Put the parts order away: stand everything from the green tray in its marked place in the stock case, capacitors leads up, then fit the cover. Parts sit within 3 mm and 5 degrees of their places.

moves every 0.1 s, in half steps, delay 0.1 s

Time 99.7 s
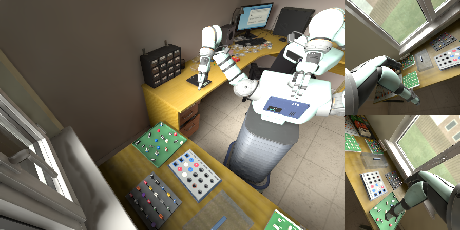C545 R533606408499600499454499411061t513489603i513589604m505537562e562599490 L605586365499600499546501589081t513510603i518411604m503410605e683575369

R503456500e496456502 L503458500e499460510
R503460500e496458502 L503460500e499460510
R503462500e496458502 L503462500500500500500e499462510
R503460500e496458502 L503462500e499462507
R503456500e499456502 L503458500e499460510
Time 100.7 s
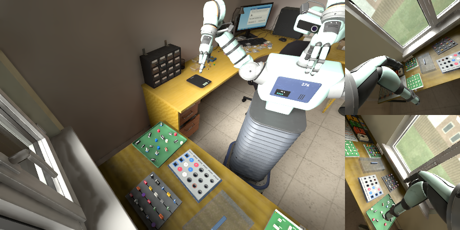C545 R533584407499600499454499411061t513489603i513589604m505537562e562574492 L605564365499600499546501589081t513510603i518411604m503410605e684552375

R503456500e503454500 L503456500e498462509
R504456501e503454500 L503458500e498462509
R504458501e503456500 L503460500e496462507
R503460500500500500500e502456501 L503460500e498464506
R503458500e501456498 L504460498e496464505
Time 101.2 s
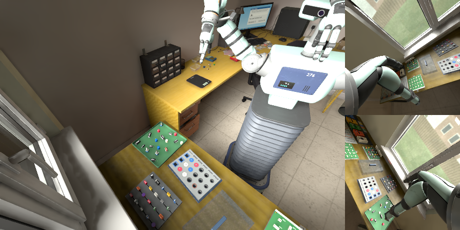C545 R533574407500600499454499411061t513489603i513589604m505537562e564561492 L605554364499600500546501589081t513510603i518411604m503410605e684542377

R503462500e502458501 L504462498500500500500e499464504
R504462498e502458501 L503462500e496464505
R503460500e500458500 L503460500e496462505
R503458500e500456500 L504458501e496462505
R503460500e500458500 L504460501e499462502
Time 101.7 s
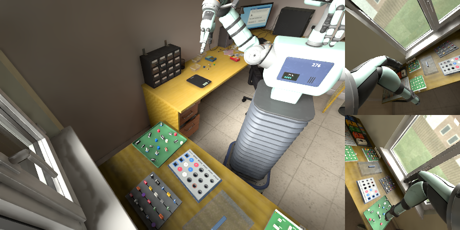C545 R532563407500600500454499411061t513489603i513589604m505537562e565549492 L605543364500600500546501589081t513510603i518411604m503410605e684531378

R503466500500500500500e497462503 L503468500e501462498
R503474500e495470503 L503476500e501468496
R503482500e496480502 L503482500e498480499
Re498492499 L503490500e497492500
R504494501 L504496501503500500500
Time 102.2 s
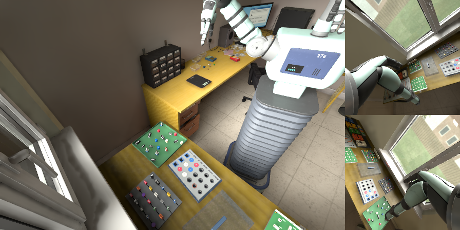C545 R532557406500600500454500411061t513489603i513589604m505537562e564539492 L604537363500600500546501589081t513510603i518411604m503410605e684522378

hold
L504494501500500500500
hold
hold
B502498501
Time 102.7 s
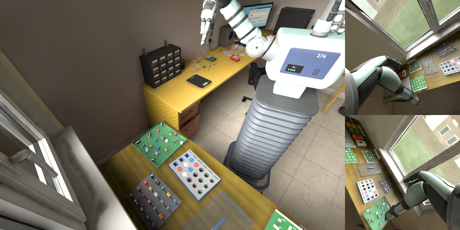C545 R532557406500600500454499411061t513489603i513589604m505537562e564539492 L604537363500600501546500589081t513510603i518411604m503410605e684522378

B508491504
B516482509
B524474514
B531466518
B537460520
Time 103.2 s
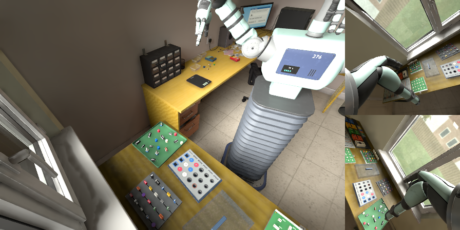C545 R524556400499600499457499410061t513489603i513589604m505537562e554539487 L598536359499600500543500590081t513510603i518411604m503410605e676523376

B541457522
B543455523
B543455524
B540457523
B536461520
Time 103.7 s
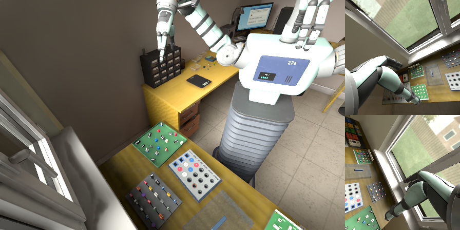C545 R493557376500600500465500406061t513489603i513589604m505537562e519539467 L570537342500600500535500594081t513510603i518411604m503410605e651522367

B531466517
B524474514
B516482509
B508491504
hold
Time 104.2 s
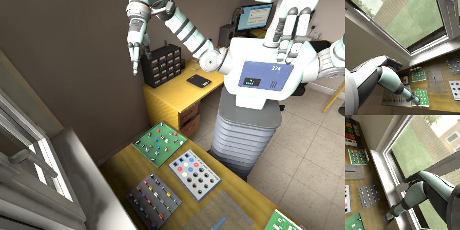C545 R477557361500600500470500405061t513489603i513589604m505537562e496539453 L555537331500600501530499595081t513510603i518411604m503410605e635522360

hold
hold
hold
hold
hold
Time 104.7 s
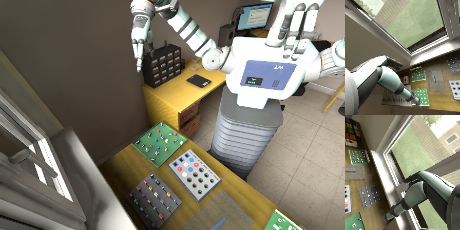C545 R480556362500600499470499405061t513489603i513589604m505537562e495539452 L558536333499600500530500595081t513510603i518411604m503410605e633522360

hold
hold
hold
R510494503 L512496505
R503502503500498500500
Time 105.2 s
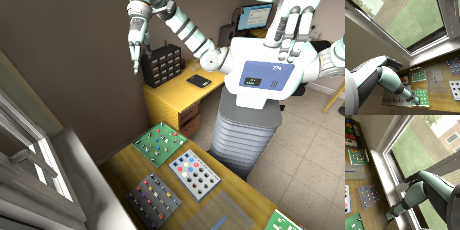C545 R479557362500600499470499405061t513489603i513589604m505537562e495539452 L557536332500600500530500595081t513510603i518411604m503410605e633522360

R494526498506492500500
R485560495513482498500
R481596497517470496500e454552487
R479628503518458494500e441576489
R481654516518450492500e439594495
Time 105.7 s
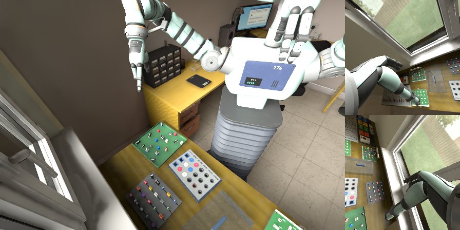C545 R475574361501600510487510401061t513489603i513589604m505537562e489545450 L557537332500600500530500595081t513510603i518411604m503410605e632523360

R487672534515446489500e441614510
R493684554508444488500e454632529
R500686577502444486500e474638552
R506680600495450485500e497640571
R516664614489456488500e523626590
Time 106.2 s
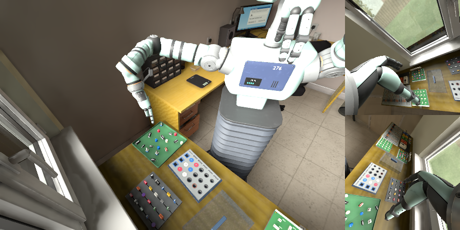C545 R472624375504598519540515410061t513489603i513589604m505537562e476579456 L557537332500600500530500595081t513510603i518411604m503410605e633522360

R523648627485464493500e548612604
R527622631484472497500e568590608
R531598627484478500500e580566603
R530574618486484504500e582542589
R526554602492490506500e577526573
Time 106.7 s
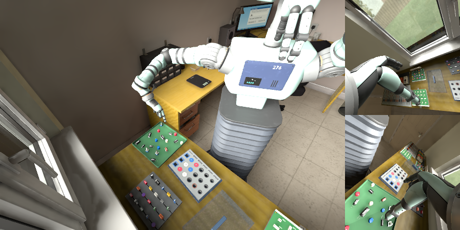C545 R477658406505600506563501422061t513489603i513589604m505537562e491607484 L557536332500600500530500595081t513510603i518411604m503410605e633522359

R520536581495494506500e564514555
R516520556496496505500e545504536
R509508529
R503502508502498501500
hold
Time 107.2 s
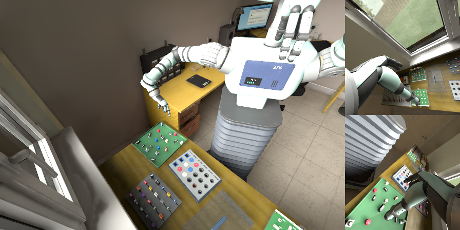C545 R482668426500600500567500426061t513489603i513589604m505537562e507611498 L557536332500600500530500595081t513510603i518411604m503410605e633522360

R503496497
hold
R500502503500498500500t500504501i500497501
R497518513500490500500t500509501i500491501
R493534520500480500500t500511501i500489501
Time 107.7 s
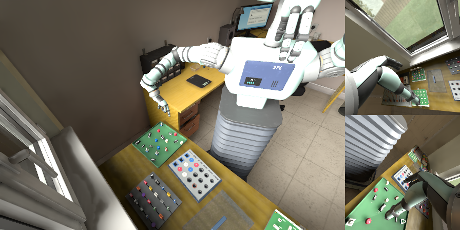C545 R481669426500600500569500427058t513491604i513587604m505537562e506611498 L557536332500600500530500595081t513510603i518411604m503410605e633522360

R488544524500474500500t500513500i500488500
R485546527500470500500t500512500i500488500
R486546525500466500500t500512500i500487500
R489546525502466501500t500504500i500494500
R490544523502466501500t500513499i500489499m501500499
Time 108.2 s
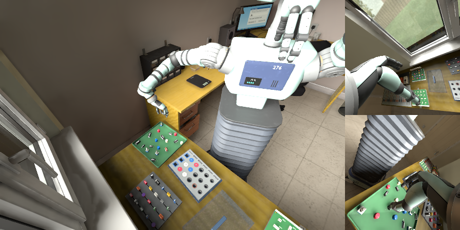C545 R477682433501600500586499449029t513510605i513567605m505537562e503616493 L557536332500600500530500595081t513510603i518411604m503410605e633522360

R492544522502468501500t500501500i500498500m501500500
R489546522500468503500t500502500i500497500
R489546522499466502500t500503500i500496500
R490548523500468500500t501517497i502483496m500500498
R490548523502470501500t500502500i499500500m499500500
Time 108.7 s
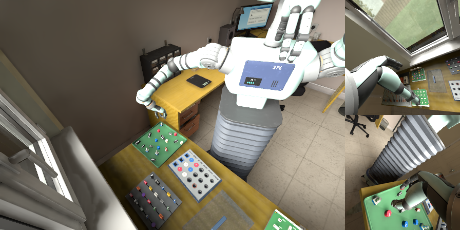C545 R474696440501600499598499479020t513516604i513560605m506537562e500623486 L557536332500600500530500595081t513510603i518411604m503410605e633522359

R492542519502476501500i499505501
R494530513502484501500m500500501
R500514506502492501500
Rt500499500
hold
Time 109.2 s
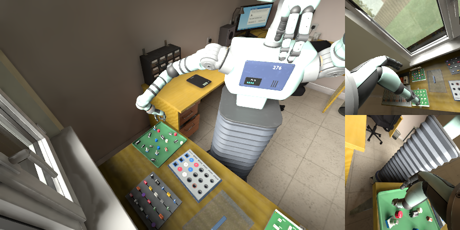C545 R472705444501600500600499495019t513517604i513562605m505537562e499629481 L557536332500600500530500595081t513510603i518411604m503410605e633522360

hold
R500496500
hold
R491494492
R477490480
R465490470
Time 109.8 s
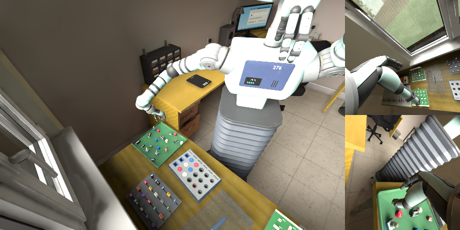C545 R471705443500600500600500495019t513517604i513562605m505537562e498629480 L557536332500600500530500595081t513510603i518411604m503410605e633522360

R455494464499500502500
R458500466
R468504473
R482502484
hold
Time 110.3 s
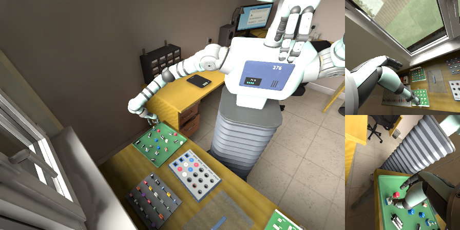C545 R461705435501600500600499495019t513517604i513562605m505537562e491630468 L557537332500600500530500595081t513510603i518411604m503410605e633522359

hold
hold
hold
hold
R502496501
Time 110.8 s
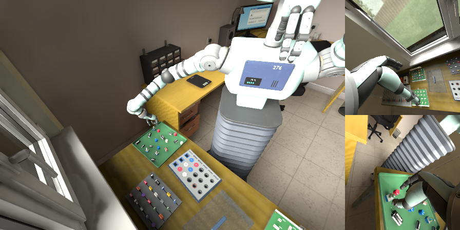C545 R460705434500600500600500495019t513517604i513562605m505537562e491631467 L557536332500600500530500595081t513510603i518411604m503410605e633522359

R504494501
hold
R502496501
hold
R503500500t500504500i500496500
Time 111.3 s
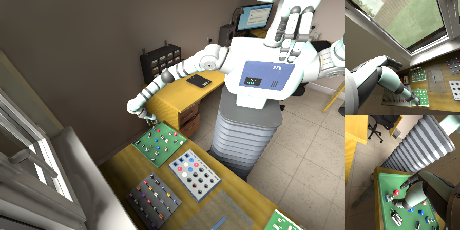C545 R460705434500600500600500495019t513517604i513562605m505537562e491630467 L557537332500600500530500595081t513510603i518411604m503410605e633522359

R504510501t500505500i500495500
R504518501i500495500
R503522500t500504500i500494500
R503524500t500504500i500494500
R502518501i500494500
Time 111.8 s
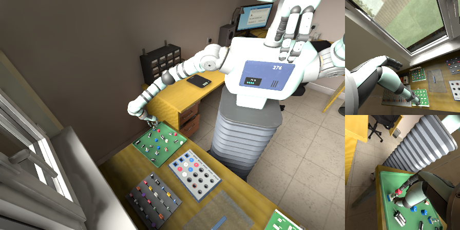C545 R460709434500600500600500495012t513522604i513556606m505537562e492633465 L557536332500600500530500595081t513510603i518411604m503410605e633522359

R502510501t500504500i501494500
R503504503t500504500i501494500
Rt500504500i501494500
R503496500t500504500
Rt500503499i501495498
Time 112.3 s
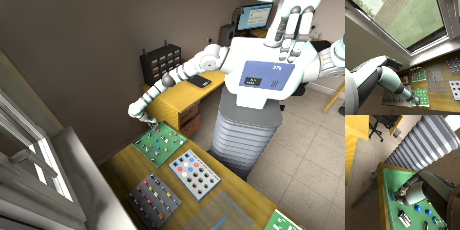C545 R460713434500600500600500495003t513526605i513548606m505537562e492635463 L557536332500600500530500595081t513510603i518411604m503410605e633522359

Rt500507498i501492497m500500498
Rm500500497
Rt501509497i501492497
Rm500500497
Rm500500497
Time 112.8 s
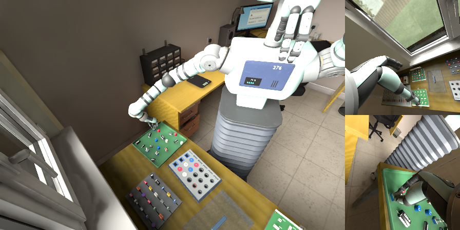C545 R460713434500600500600500495002t513527604i513547606m506537560e492635463 L557537332500600500530500595081t513510603i518411604m503410605e633522360

hold
R502490501
R503470500t501508498m500500497
R509454492500502500500
R526452470500506500500
